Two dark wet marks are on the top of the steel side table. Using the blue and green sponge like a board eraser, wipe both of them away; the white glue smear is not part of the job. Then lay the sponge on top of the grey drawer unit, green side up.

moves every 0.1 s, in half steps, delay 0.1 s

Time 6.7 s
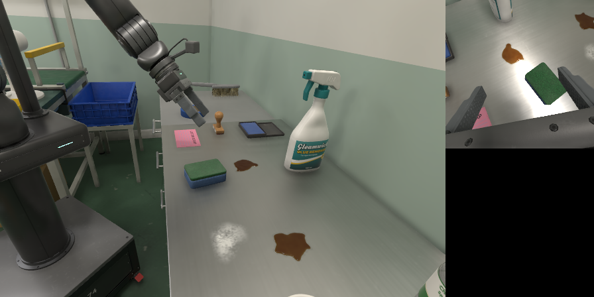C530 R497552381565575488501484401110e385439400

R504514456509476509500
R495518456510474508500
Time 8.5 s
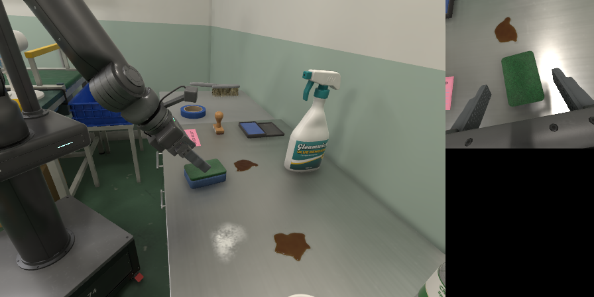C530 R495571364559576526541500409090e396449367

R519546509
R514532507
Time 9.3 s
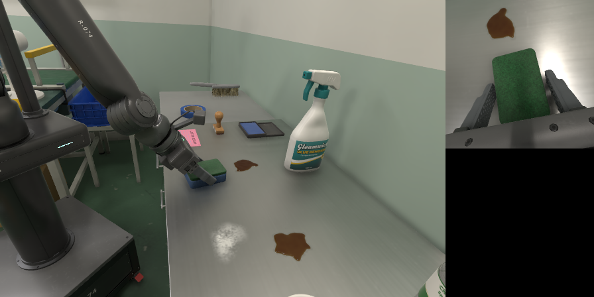C530 R499581366560576527541500409070e404457360

hold
hold
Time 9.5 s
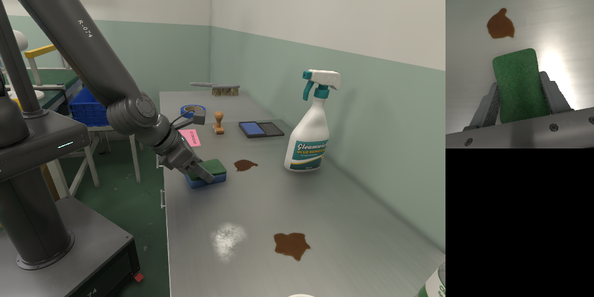C530 R499581366560575527541500409053e404457360

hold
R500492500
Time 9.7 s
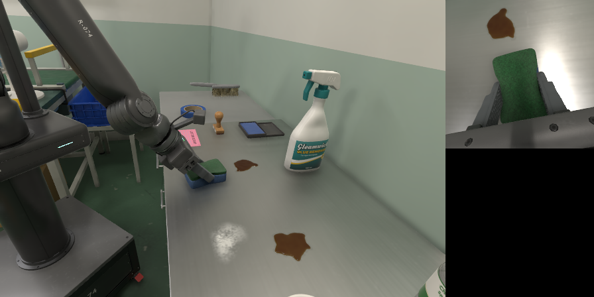C530 R499581366560575527541500409051e404457360

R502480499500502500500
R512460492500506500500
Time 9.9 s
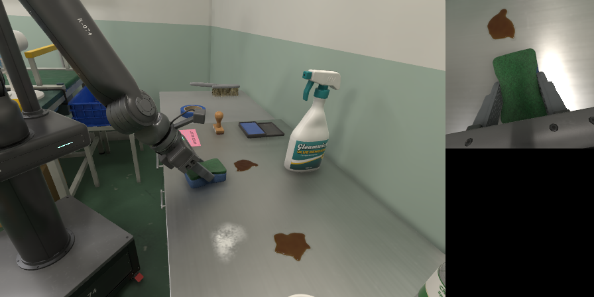C530 R499580366560575527541500409051e404456360

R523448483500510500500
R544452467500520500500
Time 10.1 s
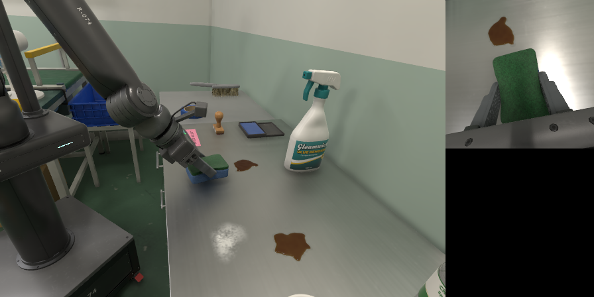C530 R500575365561575525538500408057e403454362

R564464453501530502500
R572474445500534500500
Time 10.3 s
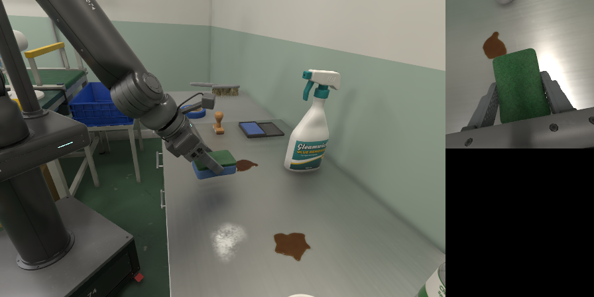C530 R506570361563575520530500405062e402453365

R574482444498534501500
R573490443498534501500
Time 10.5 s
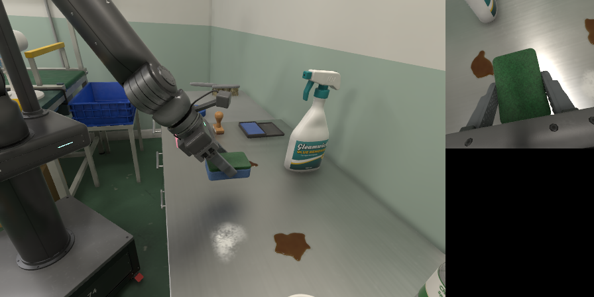C530 R514568354564576512518500402063e405454368

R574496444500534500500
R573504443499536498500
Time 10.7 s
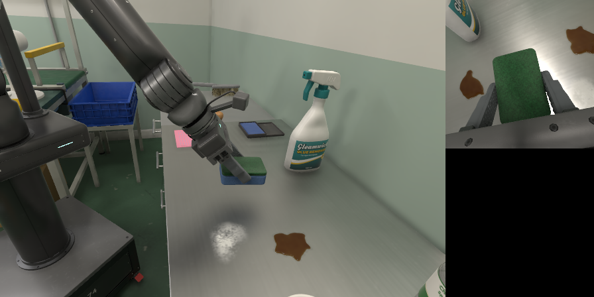C530 R522567348565576504506500400064e410457372

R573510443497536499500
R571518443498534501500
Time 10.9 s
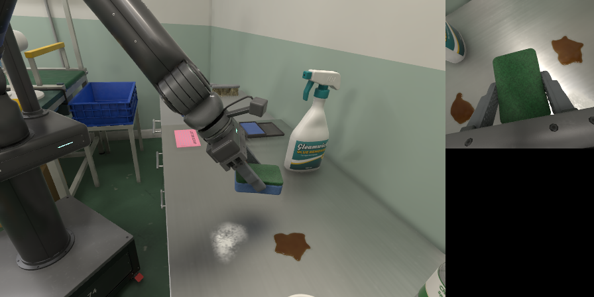C530 R532568341565576493489500401054e420464379

R570522446498534501500
R561526450497530499500
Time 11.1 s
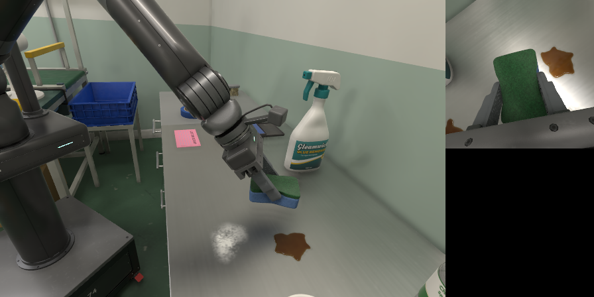C530 R539570335563576485477500403051e428472386

R550526460499526498500
R534520469499518498500
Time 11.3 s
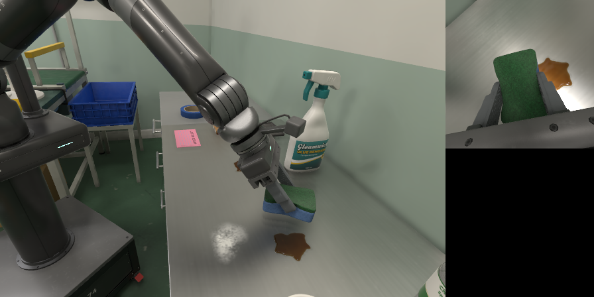C530 R544572331562576481470500405051e431476388

R521514484497510499500
R509506491
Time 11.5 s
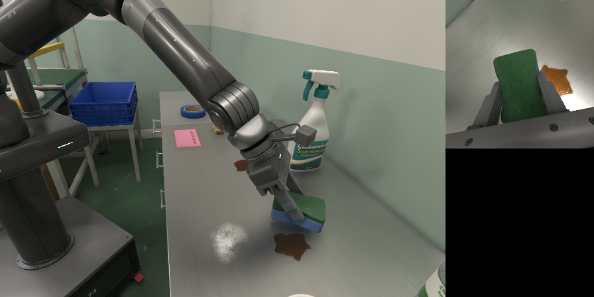C530 R547574329561576477465500406051e435483390

R504502498500502500500
hold
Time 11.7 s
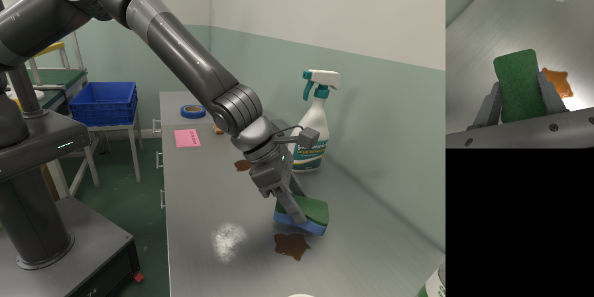C530 R548574328561575476464500407051e437485391

hold
R500512500
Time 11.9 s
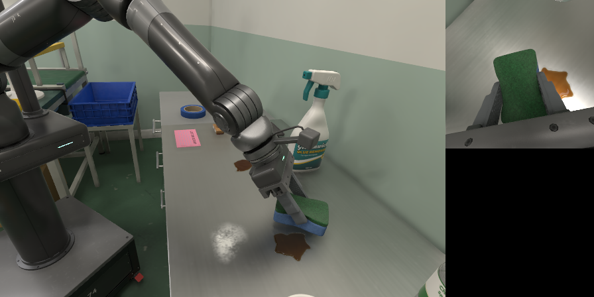C530 R548575328561576476463500407051e437485392

R499524498
R497534493
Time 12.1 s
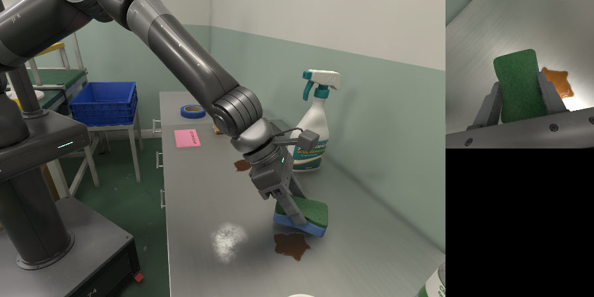C530 R548577328561576476463500407051e437486391

R493536484
R484526461
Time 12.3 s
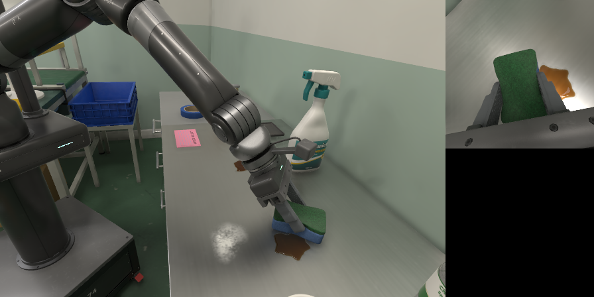C530 R547580327561576476463500407051e438487390

R474510439
R469506426
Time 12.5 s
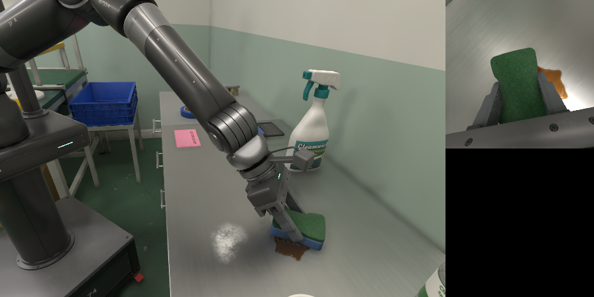C530 R546582322561575476463500407051e438487386

R469504426
R468504431
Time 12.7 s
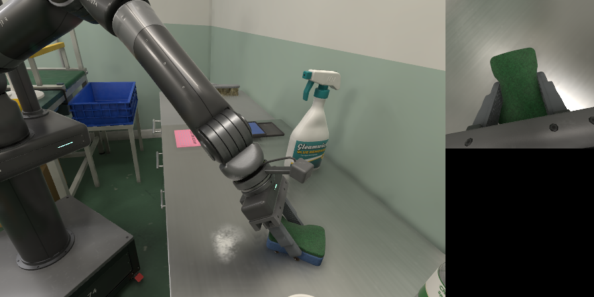C530 R543582315561575476463500407051e436486380

R469506446
R485506491
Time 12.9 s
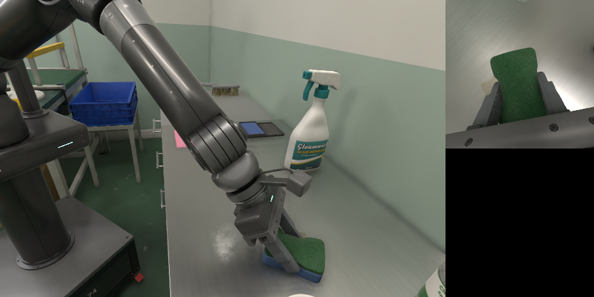C530 R539582308561575476463500407051e435486375

R504504538
R518504564
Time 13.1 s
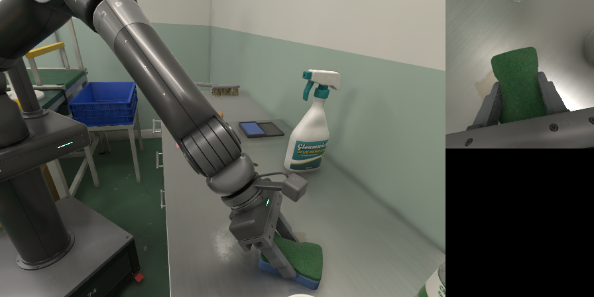C530 R538582309561575476463500407051e434485373

R527504573
R530504576
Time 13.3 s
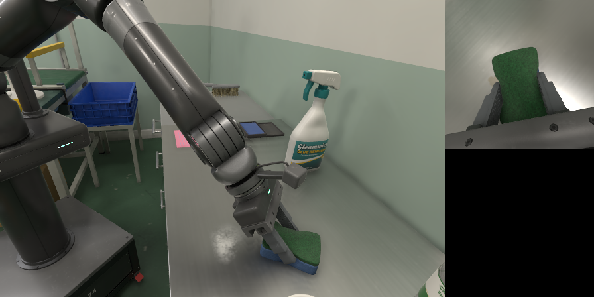C530 R541582317561575476463500407051e435485380

R530500574
R523482564
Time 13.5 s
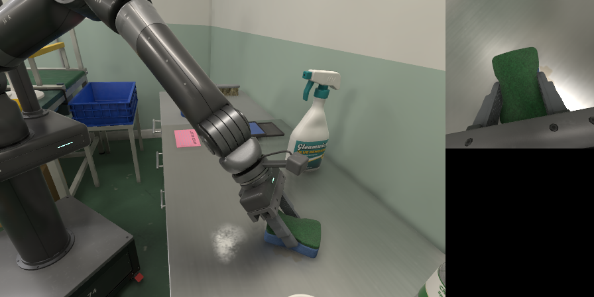C530 R544582323561575476463500407051e436485384

R514464555
R495458562500492500500
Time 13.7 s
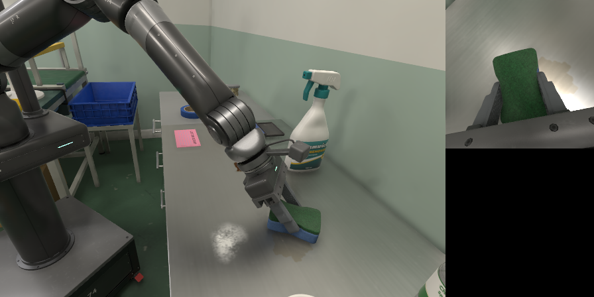C530 R546578331561575476463500407051e437485393

R475468575500486500500
R459482584500482500500e451428489
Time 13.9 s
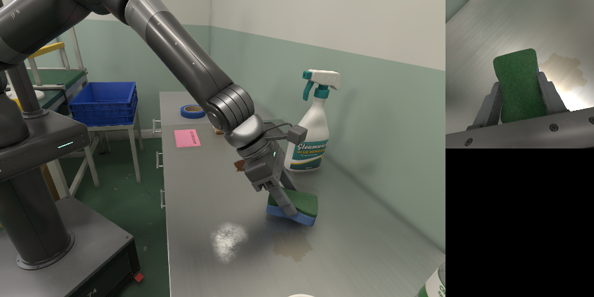C530 R545575337562575478467500406051e435482394

R451498595500478500500e447430469
R447502597500476500500
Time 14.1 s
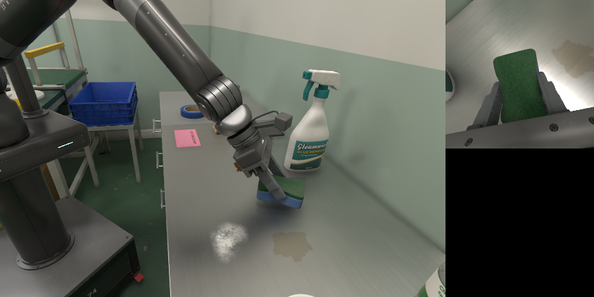C530 R540574346563575482473500404051e430474394

R448506598503476501500
R454514587503480501500
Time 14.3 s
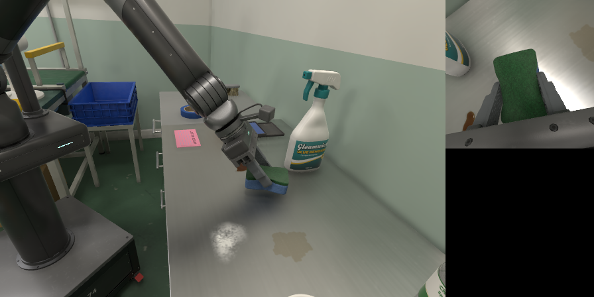C530 R533575360565575489484500401051e422465386

R461524573500482500500
R478534552
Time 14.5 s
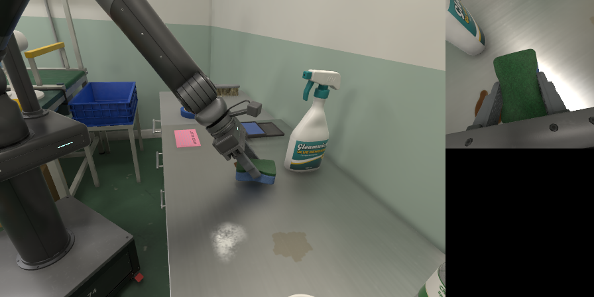C530 R528577368565576493491499400051e418463376

R493536534
R503526549503498501500
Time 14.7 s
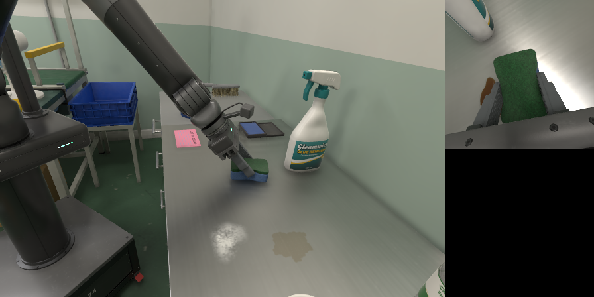C530 R528581372565575494492499400051e419466370

R504512566
R505506579e515500548
